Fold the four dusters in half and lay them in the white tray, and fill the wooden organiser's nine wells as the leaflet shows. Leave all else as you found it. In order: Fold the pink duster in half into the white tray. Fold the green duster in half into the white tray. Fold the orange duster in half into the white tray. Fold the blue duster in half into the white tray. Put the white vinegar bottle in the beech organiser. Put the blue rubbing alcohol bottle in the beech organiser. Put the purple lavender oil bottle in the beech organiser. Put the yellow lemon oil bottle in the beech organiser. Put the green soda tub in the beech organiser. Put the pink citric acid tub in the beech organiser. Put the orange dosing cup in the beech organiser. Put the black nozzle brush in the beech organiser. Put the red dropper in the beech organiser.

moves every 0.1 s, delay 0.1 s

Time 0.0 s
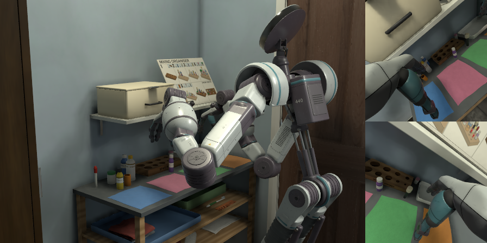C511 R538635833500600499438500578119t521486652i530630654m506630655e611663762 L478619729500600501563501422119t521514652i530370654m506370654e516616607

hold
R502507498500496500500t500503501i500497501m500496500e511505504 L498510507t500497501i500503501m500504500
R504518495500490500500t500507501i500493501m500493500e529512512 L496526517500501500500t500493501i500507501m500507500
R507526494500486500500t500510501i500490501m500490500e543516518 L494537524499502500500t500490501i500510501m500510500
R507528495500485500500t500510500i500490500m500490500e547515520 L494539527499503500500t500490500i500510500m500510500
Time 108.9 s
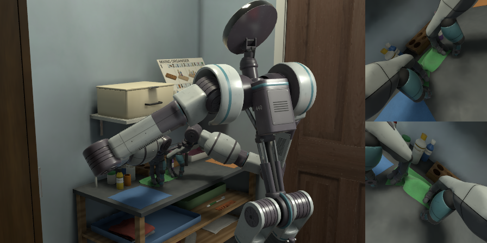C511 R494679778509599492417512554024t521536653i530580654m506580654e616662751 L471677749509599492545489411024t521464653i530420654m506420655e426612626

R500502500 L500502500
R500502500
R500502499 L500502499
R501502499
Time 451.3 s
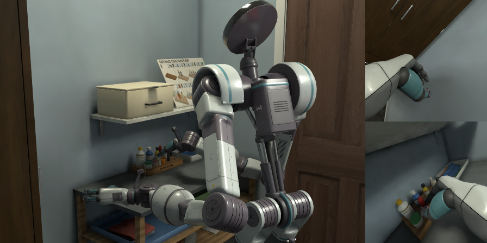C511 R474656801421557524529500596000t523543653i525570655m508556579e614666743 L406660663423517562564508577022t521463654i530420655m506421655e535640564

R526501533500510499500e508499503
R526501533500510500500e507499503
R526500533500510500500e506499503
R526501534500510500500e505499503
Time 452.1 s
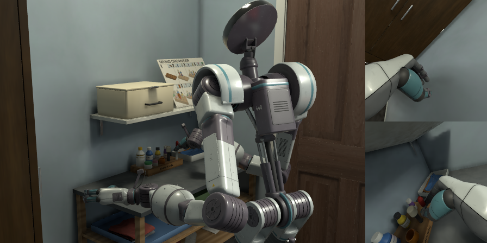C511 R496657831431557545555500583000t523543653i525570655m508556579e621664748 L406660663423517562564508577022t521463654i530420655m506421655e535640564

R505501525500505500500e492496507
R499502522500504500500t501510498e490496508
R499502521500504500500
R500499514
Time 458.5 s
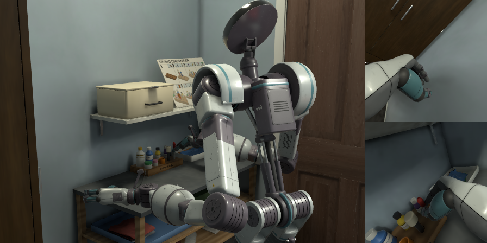C511 R491662844419556516519498598000t523543654i525570655m508556579e634653766 L406660663423517562564508577022t521463654i530420655m506421655e535640564

R500504500
R500505500
R500505500
R500504500
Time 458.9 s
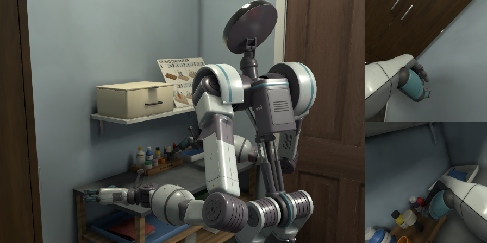C511 R491664844419556516519498598000t523543654i525570655m508556579e634653765 L406660663423517562564508577022t521463654i530420655m506421655e535640564

R500503500
R499503500
R499503500
R500503500
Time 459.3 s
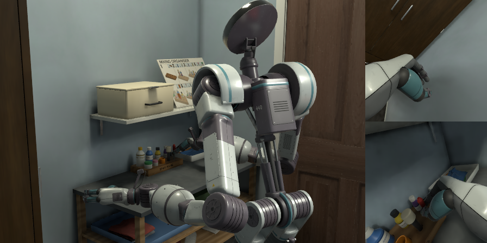C511 R491666844419556516519498598000t523543654i525570655m508556579e634654764 L406660663423517562564508577022t521463654i530420655m506421655e535640564

hold
R500502500
R500502500
R500502500
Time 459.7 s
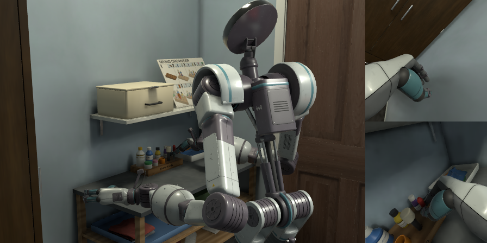C511 R491667844419556516519498598000t523543654i525570655m508556579e634654764 L406660663423517562564508577022t521463654i530420655m506421655e535640564

R500502500
R500502500
R500502500
hold
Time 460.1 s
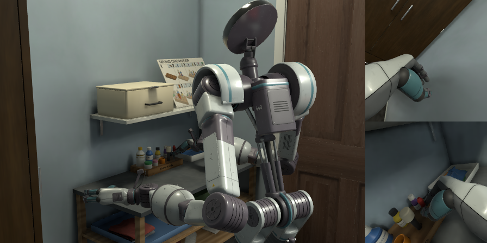C511 R491667844419556516519498598000t523543654i525570655m508556579e634655763 L406660663423517562564508577022t521463654i530420655m506421655e535640564

R500502500
R500502500t502511496i501491497
hold
hold
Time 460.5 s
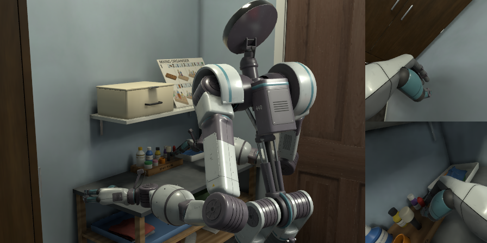C511 R491668844419556516519498598000t523543653i525570655m508556579e634655763 L406660663423517562564508577022t521463654i530420655m506421655e535640564

hold
Rt502508498i501492498
Rt500503499i500497499
Rt500499500i500500499
Ri500501500
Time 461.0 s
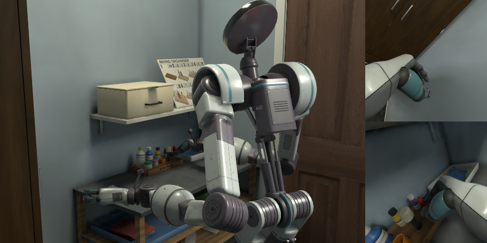C511 R491668844419556516519498598001t523542653i525571655m508556579e634655763 L406660663423517562564508577022t521463654i530420655m506421655e535640564

hold
Rt500499500i500501500
Rt500498500i500502500
Rt500493500i499507499m500500502
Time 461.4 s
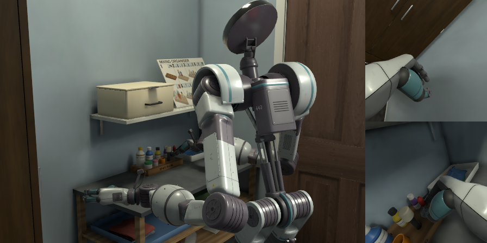C511 R491668844419556516519498598003t523541653i525572655m508556579e634655763 L406660663423517562564508577022t521463654i530420655m506421655e535640564

Rt499492500i498509499m500498505
Rt499495500i499507500m500498509
Rt499499500m500499505
Ri500501500m500500503
